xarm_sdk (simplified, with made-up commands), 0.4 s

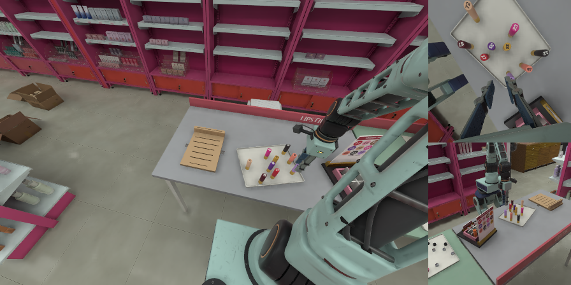R 387 -136 135, 1 -1 -100, 98 -18 1, 31. Base. Camera -5 152 672, 62 14 -77, 22 -98 0
arm.set_servo_cartesian([387.1, -136.2, 135.3, 179.4, 0.5, 79.6])
arm.set_gripper_position(188)
base.move(0.0, 0.0, 0.0)

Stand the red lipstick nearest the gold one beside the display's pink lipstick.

arm.set_servo_cartesian([374.1, -66.1, 120.0, 179.6, -0.1, 73.1])
